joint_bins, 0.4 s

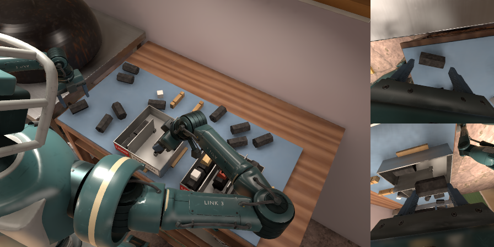R joints 64 76 -75 129 -87 56 -26, 362 -193 148, 15 51 -85, -96 27 0, 70. L joints 81 47 -95 95 -97 79 -78, 481 235 78, 0 0 -100, 80 -60 0, 87. Torso joints 459. Base. Camera -118 -409 944, 57 17 -80, 30 -95 1

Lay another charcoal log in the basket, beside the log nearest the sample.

119 125 123 124 119 119 126 151 123 126 126 124 125 123 127 201 128 128 128 128
